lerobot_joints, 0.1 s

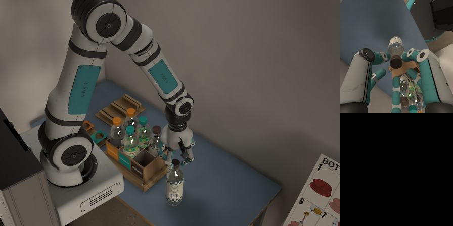R joints 7 15 138 1 28 -109, 406 -43 239, 0 0 -100, -18 98 0, 50, tips 0 -33 147, 31 -10 146, 19 27 147, -19 27 146, -31 -10 146. Torso joints 792. Base. Camera -215 -757 1294, 47 57 -67, 78 -62 2
{"j1.pos": 7.4, "j2.pos": 14.6, "j3.pos": 137.9, "j4.pos": 0.6, "j5.pos": 27.6, "j6.pos": -108.6, "grip.pos": 32, "thumb_x.pos": 0.0, "thumb_y.pos": -33.2, "thumb_z.pos": 146.6, "index_x.pos": 31.2, "index_y.pos": -9.9, "index_z.pos": 146.4, "middle_x.pos": 19.1, "middle_y.pos": 26.6, "middle_z.pos": 146.8, "ring_x.pos": -19.3, "ring_y.pos": 26.6, "ring_z.pos": 146.2, "little_x.pos": -31.0, "little_y.pos": -9.7, "little_z.pos": 146.3, "t1.pos": 792.3, "forward.pos": 0.0, "left.pos": 0.0, "turn_left.pos": 0.0}

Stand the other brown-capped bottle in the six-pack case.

{"j1.pos": 7.2, "j2.pos": 15.2, "j3.pos": 137.8, "j4.pos": 0.4, "j5.pos": 27.0, "j6.pos": -108.2, "grip.pos": 31, "thumb_x.pos": 0.0, "thumb_y.pos": -31.2, "thumb_z.pos": 146.6, "index_x.pos": 29.7, "index_y.pos": -9.4, "index_z.pos": 146.3, "middle_x.pos": 18.1, "middle_y.pos": 24.1, "middle_z.pos": 146.8, "ring_x.pos": -18.8, "ring_y.pos": 25.9, "ring_z.pos": 146.2, "little_x.pos": -29.5, "little_y.pos": -9.2, "little_z.pos": 146.3, "t1.pos": 792.2, "forward.pos": 0.0, "left.pos": 0.0, "turn_left.pos": 0.0}
